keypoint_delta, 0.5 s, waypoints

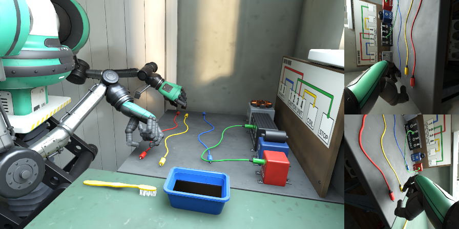R -76 296 576, 4 84 -54, 100 -1 7, 14, tips 17 26 106, 17 67 108, 7 44 74, -10 40 66, -21 39 59. L 42 293 983, 48 75 46, -69 0 72, 15, tips 17 -26 107, 17 -68 108, 7 -44 74, -10 -40 66, -21 -39 60. Base. Camera 329, 0 32 95, 100 -1 0

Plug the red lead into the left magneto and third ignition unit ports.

R497534506499499496507499500t500500500i500500500m500500500r500500500l500500500 L497535501497500503499499505t500500500i500500500m500500500r500500500l501500499
